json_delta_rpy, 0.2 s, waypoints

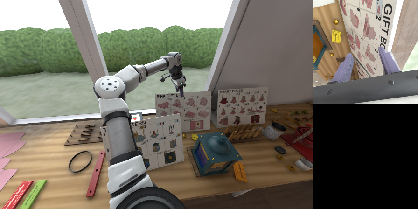R 814 -231 303, 5 -29 -96, 99 15 1, 53. Base. Head -7 39. Camera 255 -11 673, 77 -9 -63, -12 -99 0

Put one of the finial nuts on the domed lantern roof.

{"arm": {"position": {"x": 0.2, "y": 0.6, "z": 0.0}}, "base": {"forward": 6.8, "left": 36.7, "turn_left": 0.0}, "head": {"pan": -0.1, "tilt": 0.0}}
